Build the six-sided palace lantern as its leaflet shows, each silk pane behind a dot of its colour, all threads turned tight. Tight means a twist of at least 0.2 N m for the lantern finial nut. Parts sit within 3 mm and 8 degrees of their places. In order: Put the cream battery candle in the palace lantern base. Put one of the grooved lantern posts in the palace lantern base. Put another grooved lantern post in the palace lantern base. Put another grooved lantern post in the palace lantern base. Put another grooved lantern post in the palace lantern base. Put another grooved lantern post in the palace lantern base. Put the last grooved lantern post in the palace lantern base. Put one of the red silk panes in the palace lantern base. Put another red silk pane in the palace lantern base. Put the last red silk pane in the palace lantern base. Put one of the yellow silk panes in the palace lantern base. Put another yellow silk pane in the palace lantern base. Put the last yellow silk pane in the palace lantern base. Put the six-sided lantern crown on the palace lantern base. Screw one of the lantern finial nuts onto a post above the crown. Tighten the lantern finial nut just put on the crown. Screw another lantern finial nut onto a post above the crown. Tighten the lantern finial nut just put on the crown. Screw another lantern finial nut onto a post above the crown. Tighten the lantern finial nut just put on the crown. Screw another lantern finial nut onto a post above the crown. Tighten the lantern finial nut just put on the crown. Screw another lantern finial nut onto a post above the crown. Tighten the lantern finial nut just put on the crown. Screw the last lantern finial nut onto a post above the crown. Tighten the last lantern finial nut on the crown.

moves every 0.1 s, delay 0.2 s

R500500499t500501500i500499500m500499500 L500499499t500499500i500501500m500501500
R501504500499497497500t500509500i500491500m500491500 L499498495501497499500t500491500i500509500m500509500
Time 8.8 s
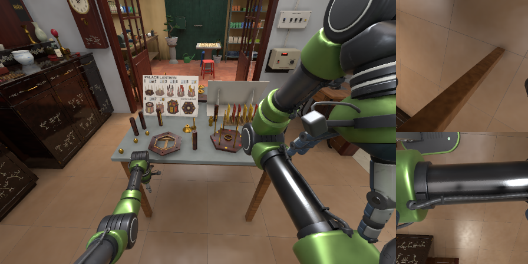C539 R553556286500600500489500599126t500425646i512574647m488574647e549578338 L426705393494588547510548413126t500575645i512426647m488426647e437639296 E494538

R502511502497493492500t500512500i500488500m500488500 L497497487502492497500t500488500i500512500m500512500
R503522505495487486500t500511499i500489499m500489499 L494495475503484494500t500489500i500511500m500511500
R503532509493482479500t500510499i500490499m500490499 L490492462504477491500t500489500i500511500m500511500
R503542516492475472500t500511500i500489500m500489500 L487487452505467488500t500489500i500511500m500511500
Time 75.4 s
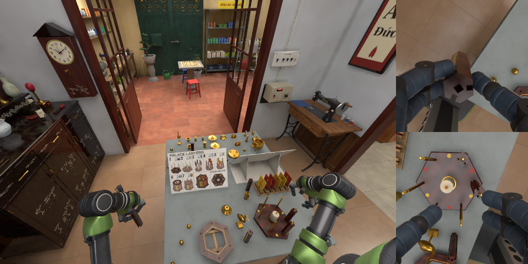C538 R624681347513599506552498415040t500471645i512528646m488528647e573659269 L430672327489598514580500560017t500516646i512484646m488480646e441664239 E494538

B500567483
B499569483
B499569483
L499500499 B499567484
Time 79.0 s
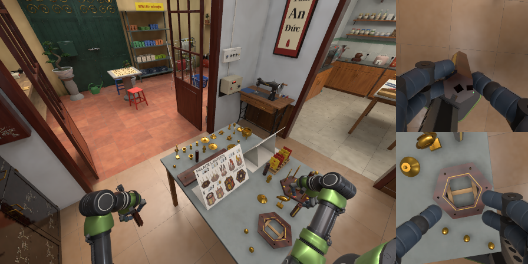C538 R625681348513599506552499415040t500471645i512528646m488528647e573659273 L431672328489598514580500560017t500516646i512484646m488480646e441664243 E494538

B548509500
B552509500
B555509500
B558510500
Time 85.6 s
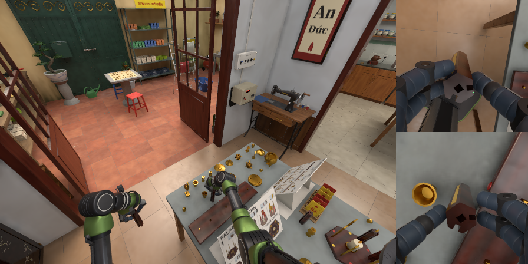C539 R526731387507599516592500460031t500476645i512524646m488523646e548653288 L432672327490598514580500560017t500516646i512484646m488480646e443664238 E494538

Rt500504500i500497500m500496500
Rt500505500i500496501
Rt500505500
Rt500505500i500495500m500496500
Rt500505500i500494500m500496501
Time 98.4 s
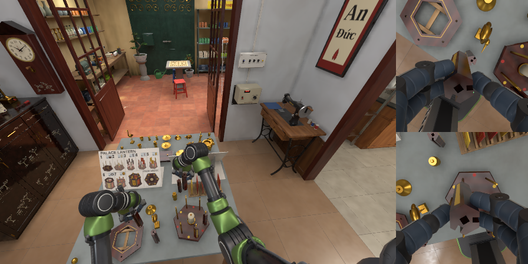C538 R483670372502599517600500494018t500483645i512516646m488520646e534650290 L432673327490598514580500560017t500516646i512484646m488480646e444664238 E494538

hold
hold
R500501499
R499509499499500499500
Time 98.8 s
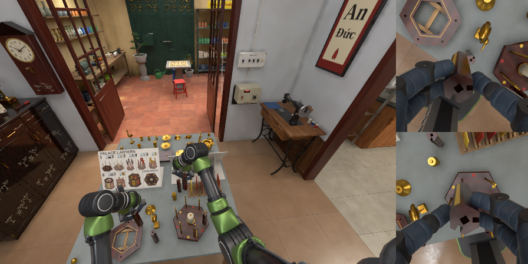C539 R482670372501599517600500494018t500483645i512516646m488520646e532650290 L431672327490598514580500560017t500516646i512484646m488480646e443664238 E494538

R498519499498500499500
R497530499497500498500
R497536499497500498500
R497534498
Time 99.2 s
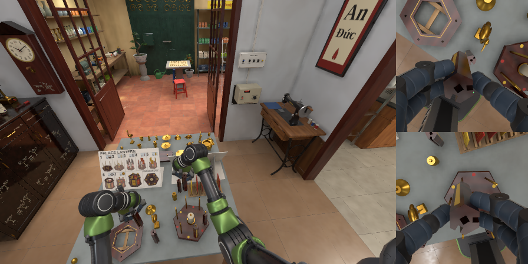C538 R482672372502599516600499494018t500483645i512516646m488520646e533650290 L432672327490598514580500560017t500516646i512484646m488480646e443664238 E494538

R498527498499500500500
R500516498
hold
hold
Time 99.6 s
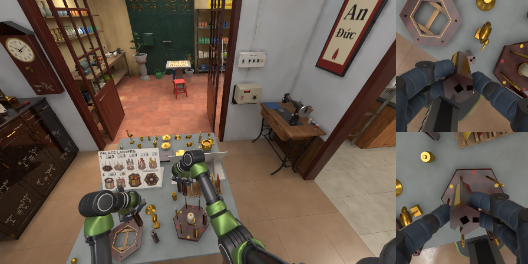C539 R481684371504599513600497494018t500483645i512516646m488520646e533651288 L432672327490598514580500560017t500516646i512484646m488480646e443664238 E494538

hold
hold
R501500499
R501502499501500500500
R502504499
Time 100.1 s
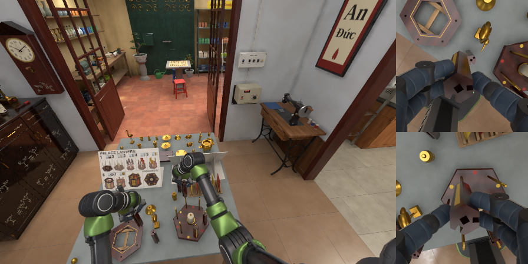C538 R481686371504599512600497494018t500483645i512516646m488520646e533651288 L432672327490598514580500560017t500516646i512484646m488480646e443664238 E494538

R502505499
R502505499
R501505499
R501505499
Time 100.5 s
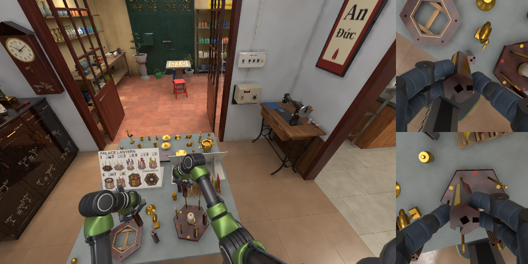C538 R481688372504599513600497494018t500483645i512516646m488520646e534652287 L432672327490598514580500560017t500516646i512484646m488480646e443664238 E494538

R500505499
R500505499
R501505499
R501506499
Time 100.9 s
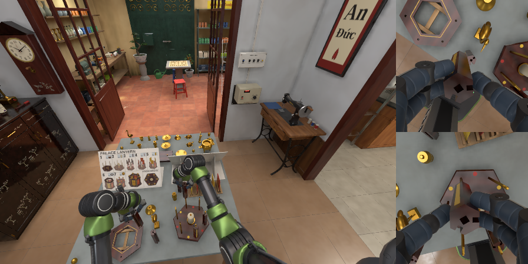C539 R481690372504599513600497494018t500483645i512516646m488520646e534652287 L432672327490598514580500560017t500516646i512484646m488480646e443664238 E494538

R501506499
R501506499
R501505499
R501505499
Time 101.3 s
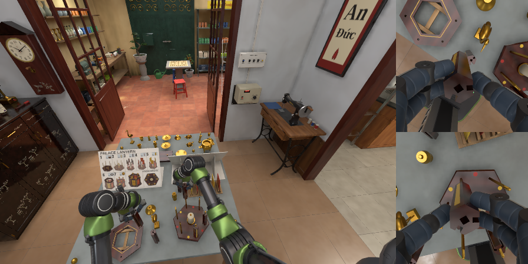C538 R481692372504599513600497494018t500483645i512516646m488520646e534652287 L432672327490598514580500560017t500516646i512484646m488480646e443664238 E494538

R501505499
R501505498
R501505498
R501504498
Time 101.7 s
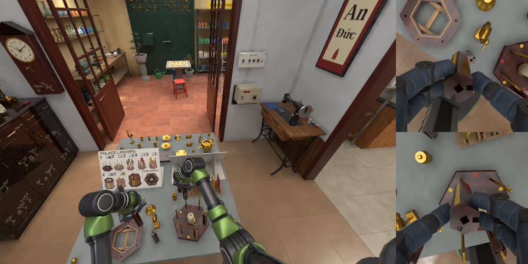C538 R481695372504599513600497494018t500483645i512516646m488520646e534652286 L432672327490598514580500560017t500516646i512484646m488480646e443664238 E494538

R500503499t500510497m500486495
hold
hold
hold
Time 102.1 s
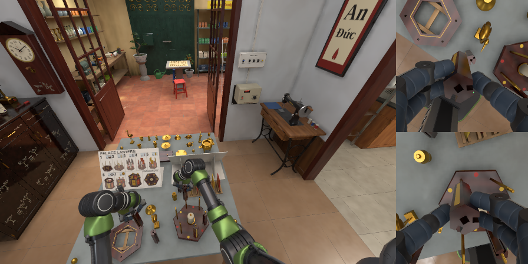C538 R481696372504599513600497494019t500482645i512516646m488519646e534653286 L432672327490598514580500560017t500516646i512484646m488480646e443664238 E494538

R501508499
R501519499
R502528498
R501531499
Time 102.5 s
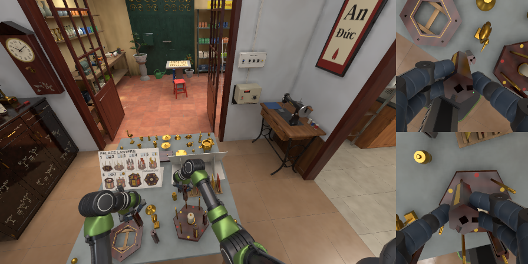C538 R481698372504599513600497494019t500482645i512516646m488519646e534652286 L432672327490598514580500560017t500516646i512484646m488480646e443664238 E494538

R501532499
R501533499
R501533498
R501533498
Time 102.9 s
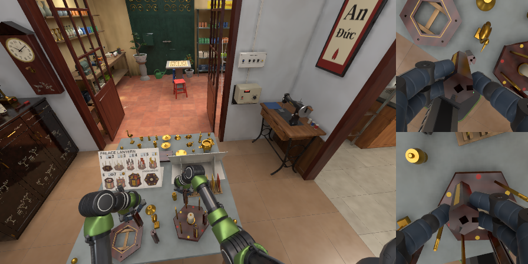C538 R481710372504599513600497494019t500482645i512516646m488519646e534653285 L432672327490598514580500560017t500516646i512484646m488480646e443664238 E494538

R501531499501500500500
R501529499
R501523499
R501516499
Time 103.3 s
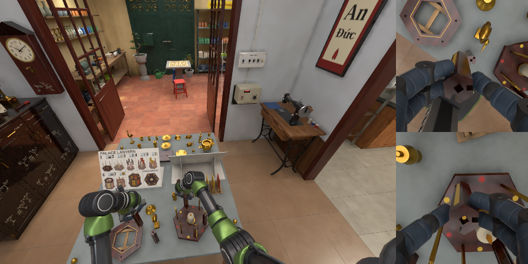C538 R481721372504599513600497494019t500482645i512516646m488519646e534653286 L432672327490598514580500560017t500516646i512484646m488480646e443664238 E494538

R501508499
hold
hold
hold
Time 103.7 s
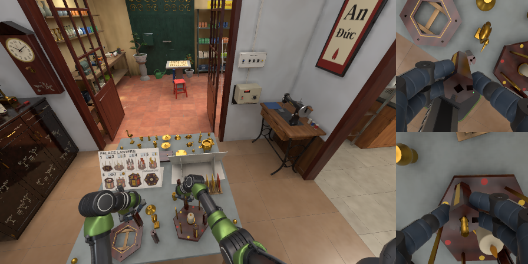C538 R481726372504599514600497494018t500482645i512516646m488519646e534652287 L432672327490598514580500560017t500516646i512484646m488480646e443664238 E494538

Rt500506498i500497499m500493498
Rt500499500i500499500m500499500
R500499499t500498500i500502500m500501500
Rt500497500i500503500m500503500
Rt500497500i500504500m500504500
Rt500492500i500509500m500508500
R501499499t500492500i500509500
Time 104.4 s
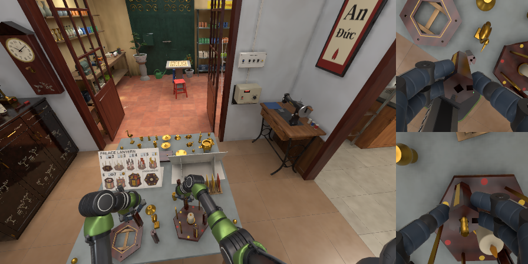C538 R481726372504599514600497494023t500480646i512518646m488521646e534652287 L432672327490598514580500560017t500516646i512484646m488480646e443664238 E494538

Rm500503500
Rm500501500
hold
hold
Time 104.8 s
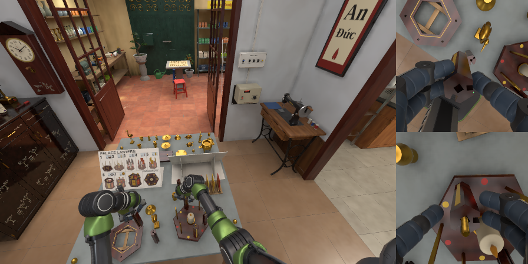C538 R481726372504599514600497494039t500471646i512527646m488528646e534652287 L432672327490598514580500560017t500516646i512484646m488480646e443664238 E494538

R501498499
R501492499 L505500502
R501484499 L513501508500499500500
R500473499 L524502517499498500500
R501463499 L535503526499497500500
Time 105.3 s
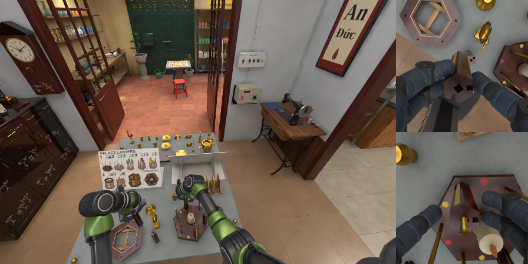C538 R481726372504599514600497494040t500471646i512528646m488528646e534652286 L432672327490598514580500560017t500516646i512484646m488480646e443664238 E494538

R506455497 L544505533499497500500
R515450494500499500500 L550506537500496500500t500492497i500503499m500512496
R529452488500498501500 L553507538500496500500t500491496i500504499m500513495
R544459482500497501500 L554507538500496500500t500489496i500505499m500514495
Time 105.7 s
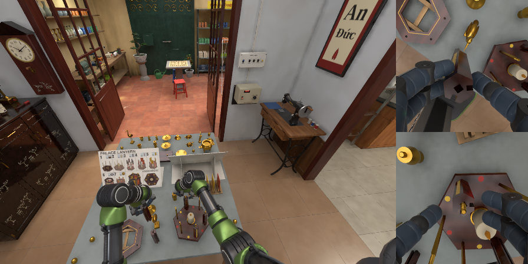C538 R482712371504599514600497494040t500471646i512528646m488528646e536654284 L444674337489599512578501563017t500516646i512484646m488480646e444663247 E494538

R554465478500496501500 L551511536501496500500
R559469476501496501500 L545517531501496499500
R557471477501496501500 L533522523501497499500
R554474477501497501500 L519523513501498499500
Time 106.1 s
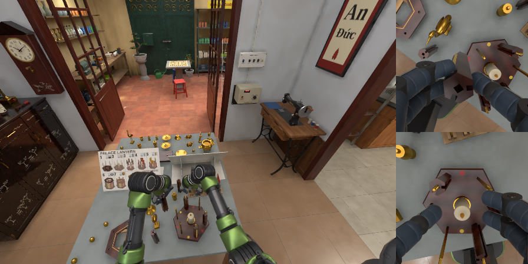C539 R497698365501599515600499498040t500471646i512528646m488528646e544659275 L462678350488599511575502566017t500516645i512485646m488480646e448661256 E494538

R545477481501497500500 L507519505
R535483485 L501511500
R522489490 Lt500493498i500501499m500511496
R511494494
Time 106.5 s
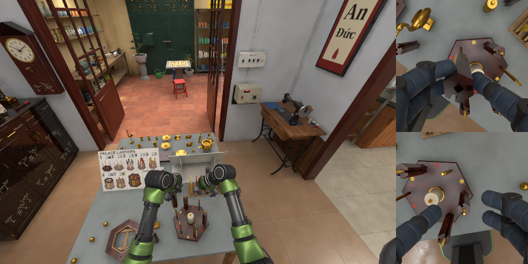C539 R512690359499599517600501501040t500471646i512528646m488528646e548661269 L468685355488599511573501568017t500516645i512485646m488480646e448661257 E494538

hold
R501499499
hold
hold
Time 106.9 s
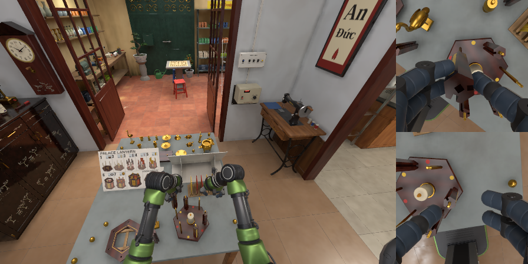C538 R518687357500599517600500502040t500471646i512528646m488528646e550661268 L469686355489599511573501568018t500517646i512484646m488480646e448661257 E494538

L500500499
L500502499
L499504499
L499506499501501499500
L499506499
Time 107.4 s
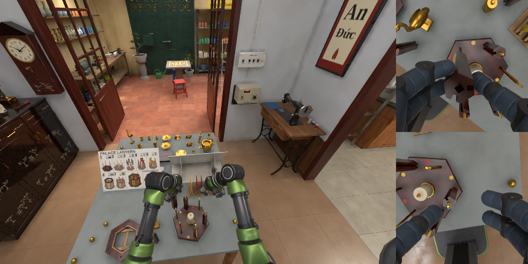C538 R519687357500599517600500502040t500471646i512528646m488528646e550661268 L469686355489599511573501568018t500517646i512484646m488480646e448661257 E494538

L500506499
L500505499500500500500
L500505499
L500505499
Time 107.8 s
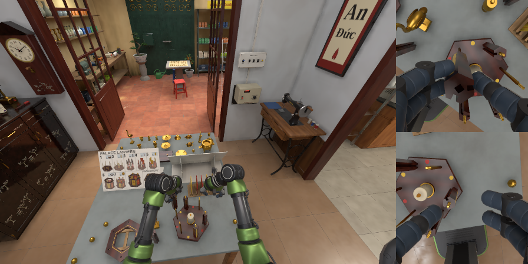C539 R518687357500599517600500502040t500471646i512528646m488528646e550661268 L468689355489599512574500568018t500517646i512484646m488480646e448661256 E494538

L500506499
L500506499
L500505499
L500505499
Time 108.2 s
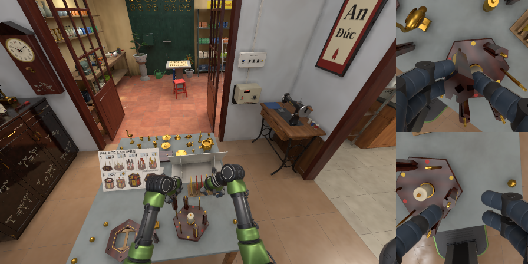C539 R518687357500599517600500502040t500471646i512528646m488528646e550661268 L468691355489599512574500568018t500517646i512484646m488480646e448662255 E494538

L500505499
L500506499
L500505499
L500506498
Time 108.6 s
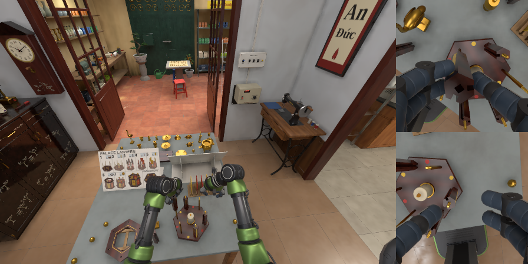C538 R518687357500599517600500502040t500471646i512528646m488528646e550661268 L468693355489599512574500568018t500517646i512484646m488480646e448662254 E494538

L500505498
L500505498
hold
hold
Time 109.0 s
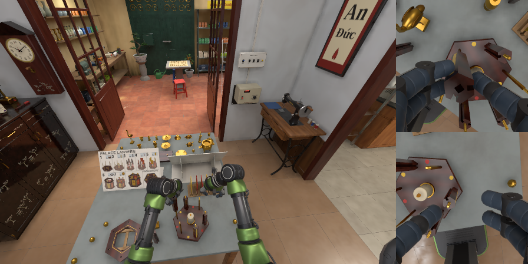C539 R518687357500599517600500502040t500471646i512528646m488528646e550661268 L468695355489599512574500568018t500517646i512484646m488480646e448662254 E494538

hold
L500509499
L500519499
L500528499
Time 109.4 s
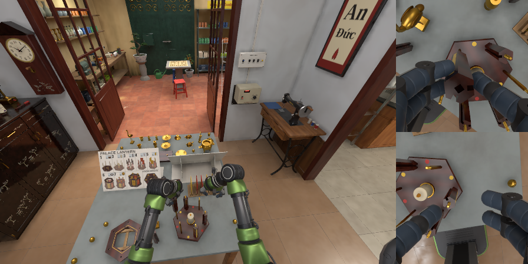C539 R518687357500599517600500502040t500471646i512528646m488528646e550661268 L468696355489599512574500568018t500517646i512484646m488480646e448662254 E494538

L500531499
L500532499
L500533499t500492497i500502500
L500533499
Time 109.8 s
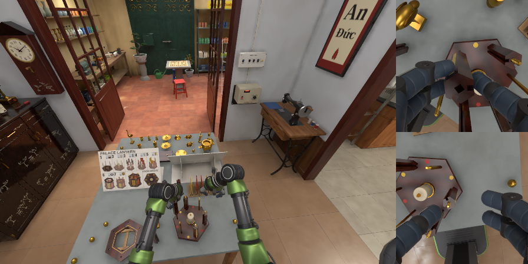C538 R518687357500599517600500502040t500471646i512528646m488528646e550661268 L468707355489599512574500568018t500517646i512484646m488480646e447662252 E494538

L500533499
L500531499
L500529498
L499523498
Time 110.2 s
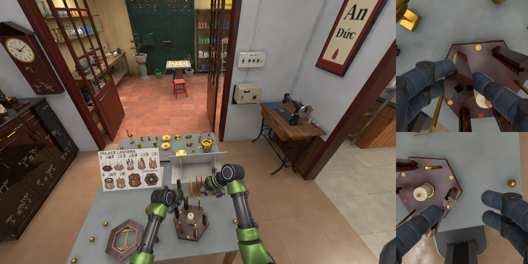C538 R518687357500599517600500502040t500471646i512528646m488528646e550661268 L468718355489599512574500568017t500517646i512484646m488480646e447662251 E494538

L499516499
L500508499
Lm500510497
L500500499
